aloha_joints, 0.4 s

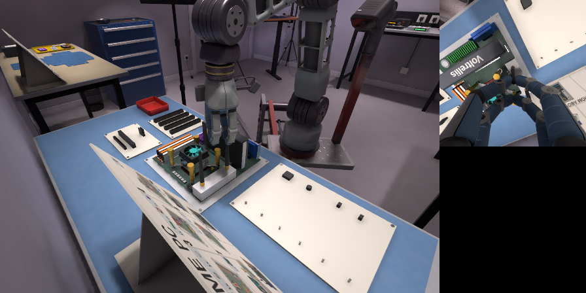R joints 39 12 93 0 75 -60, 714 -313 143, 1 0 -100, 93 37 1, 2, tips 19 -7 147, 18 11 147, -18 5 145, -18 -5 145. Torso joints 191. Base. Camera 1157 -263 439, -81 -9 -59, -11 99 -1
[0.674, 0.211, 1.619, 0.006, 1.304, -1.052, 0.01, 0.019, -0.007, 0.147, 0.018, 0.011, 0.147, -0.018, 0.005, 0.145, -0.018, -0.005, 0.145, 0.191, 0.000, 0.000, 0.000]

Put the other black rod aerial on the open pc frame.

[0.691, 0.179, 1.658, 0.002, 1.298, -0.186, 0.00, 0.019, 0.007, 0.140, 0.018, -0.011, 0.137, -0.018, -0.010, 0.138, -0.018, 0.011, 0.137, 0.191, 0.000, 0.000, 0.000]
